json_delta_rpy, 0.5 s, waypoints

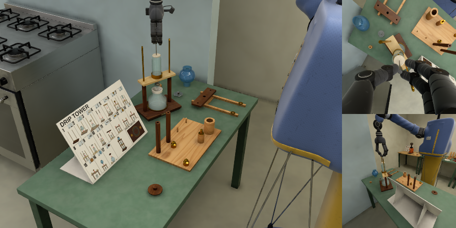R 848 -271 415, -1 0 -100, -46 89 0, 7, tips 0 -11 175, 15 23 178, -15 14 176. Base. Camera 11 1191 1136, 38 -73 -57, -89 -46 0

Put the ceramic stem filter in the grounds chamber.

{"arm": {"position": {"x": 1.8, "y": -3.5, "z": -12.0}, "rotation": {"roll": 1.2, "pitch": 0.1, "yaw": 0.0}, "grip": 0.00, "thumb": {"thumb_x": 0.0, "thumb_y": 4.9, "thumb_z": -2.2}, "index": {"index_x": 0.0, "index_y": -0.3, "index_z": -0.1}, "middle": {"middle_x": 0.0, "middle_y": -7.5, "middle_z": -3.1}}, "base": {"forward": -0.1, "left": 0.8, "turn_left": 0.0}}
